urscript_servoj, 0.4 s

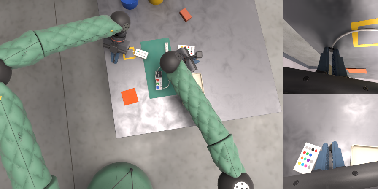R joints 89 -12 -93 63 -134 93 94, 905 324 64, 64 -27 -72, -34 -94 5, 9. L joints -49 118 25 90 -50 92 -147, 644 602 16, -52 -24 -82, 42 -91 0, 9. Torso joints 562. Camera 517 290 1036, 10 10 -99, 71 -70 0
servoj([1.5518, -0.2026, -1.6242, 1.0980, -2.3384, 1.6169, 1.6399]) # right
rq_move(235) # right
servoj([-0.8562, 2.0590, 0.4277, 1.5782, -0.8734, 1.5979, -2.5614]) # left
rq_move(235) # left
set_torso([0.562])

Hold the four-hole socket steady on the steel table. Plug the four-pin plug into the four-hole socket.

servoj([1.5486, -0.1385, -1.5848, 1.2974, -2.2855, 1.5151, 1.4976]) # right
rq_move(254) # right
servoj([-0.8509, 2.0549, 0.4256, 1.5775, -0.8667, 1.5924, -2.5410]) # left
rq_move(255) # left
